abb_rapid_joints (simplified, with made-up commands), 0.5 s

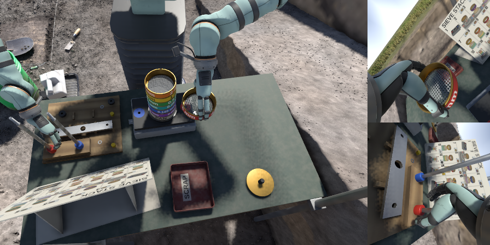R joints 78 66 -117 80 50 4 17, 557 -354 796, 28 -21 -93, 60 80 0, 55, tips 13 6 104, 17 74 105, 4 73 105. L joints 97 65 -93 114 78 -76 109, 526 177 998, 0 0 -100, -100 -9 0, 81, tips 12 18 99, 18 -96 100, 3 -95 102. Torso joints 268. Base. Camera 900 89 1587, -46 6 -89, 4 100 4
T_ROB_R: MoveAbsJ [78.3,65.6,-117.3,80.5,49.7,3.6,17.2], v10, fine, tool0;
T_ROB_R: g_MoveTo 55.2;
T_ROB_R: Set_thumb [12.5,5.5,104.5];
T_ROB_R: Set_index [17.5,73.6,105.0];
T_ROB_R: Set_middle [3.6,73.1,105.2];
T_ROB_L: MoveAbsJ [96.5,64.9,-93.5,114.4,77.7,-76.2,109.4], v10, fine, tool0;
T_ROB_L: g_MoveTo 80.6;
T_ROB_L: Set_thumb [12.0,17.6,99.2];
T_ROB_L: Set_index [18.0,-95.6,100.4];
T_ROB_L: Set_middle [3.4,-94.7,102.1];
Set_torso [268.0];
Set_base [0.0,0.0,0.0];

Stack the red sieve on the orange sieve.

T_ROB_R: MoveAbsJ [78.1,65.3,-117.4,80.1,49.7,3.8,17.2], v10, fine, tool0;
T_ROB_R: Set_thumb [12.6,5.2,104.5];
T_ROB_R: Set_index [17.5,73.8,105.0];
T_ROB_R: Set_middle [3.6,72.6,105.2];
T_ROB_L: MoveAbsJ [108.8,53.9,-94.1,124.2,91.6,-93.0,134.3], v300, fine, tool0;
T_ROB_L: Set_thumb [11.1,3.8,103.2];
T_ROB_L: Set_index [17.0,-83.4,104.4];
T_ROB_L: Set_middle [3.2,-88.8,103.5];
Set_torso [269.3];
Set_base [0.0,0.1,0.0];
